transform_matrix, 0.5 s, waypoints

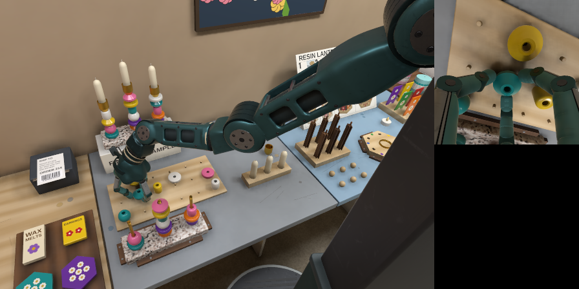R 258 498 30, 0 -1 -100, 23 -97 1, 36, tips 0 -25 152, 23 13 152, -23 13 153. Base. Camera -283 315 730, 73 -7 -68, -7 -100 3
matrix: 0.974 0.229 0.000 0.258 0.229 -0.974 -0.007 0.498 -0.001 0.007 -1.000 0.030; gripper: 0.036; thumb: 0.000 -0.025 0.152; index: 0.023 0.013 0.152; middle: -0.023 0.013 0.153
base: 0.000 0.000 0.000

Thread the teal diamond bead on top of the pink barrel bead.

matrix: 0.969 0.245 0.000 0.255 0.245 -0.969 -0.008 0.494 -0.002 0.008 -1.000 0.057; gripper: 0.019; thumb: 0.000 -0.018 0.150; index: 0.015 0.009 0.149; middle: -0.014 0.008 0.149
